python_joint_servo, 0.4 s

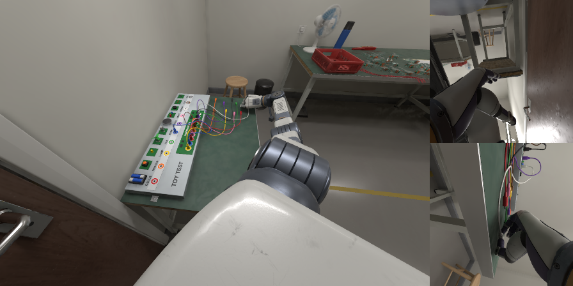R joints 2 57 48 37 95 -66 -142, 389 -841 753, 57 -54 -61, 73 68 8, 4, tips 16 32 106, 18 60 108, 7 43 75, -10 41 66, -21 39 60. L joints -41 13 11 53 144 -107 56, 92 278 596, 68 -20 70, -24 85 47, 96, tips 15 12 123, 21 -106 124, 4 -106 125, -13 -107 122, -28 -104 102. Torso joints 581. Base. Head -55 48. Camera 94 -64 1291, 38 -55 -75, -82 -57 0
right.servo_j([0.028, 0.991, 0.841, 0.648, 1.658, -1.148, -2.474])
right.gripper.move(0.004)
right.move_thumb(0.016, 0.032, 0.106)
right.move_index(0.018, 0.060, 0.108)
right.move_middle(0.007, 0.043, 0.075)
right.move_ring(-0.010, 0.041, 0.066)
right.move_little(-0.021, 0.039, 0.060)
left.servo_j([-0.713, 0.225, 0.197, 0.927, 2.514, -1.863, 0.983])
left.gripper.move(0.096)
left.move_thumb(0.015, 0.012, 0.123)
left.move_index(0.021, -0.106, 0.124)
left.move_middle(0.004, -0.106, 0.125)
left.move_ring(-0.013, -0.107, 0.122)
left.move_little(-0.028, -0.104, 0.102)
torso.move(0.581)
base.move(0.000, 0.000, 0.000)
head.move(-0.961, 0.844)

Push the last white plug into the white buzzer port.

right.servo_j([0.035, 0.992, 0.837, 0.637, 1.658, -1.150, -2.480])
right.gripper.move(0.002)
right.move_thumb(0.017, 0.033, 0.106)
right.move_index(0.019, 0.054, 0.108)
right.move_middle(0.007, 0.043, 0.074)
left.servo_j([-0.715, 0.224, 0.198, 0.931, 2.514, -1.860, 0.984])
head.move(-0.958, 0.843)
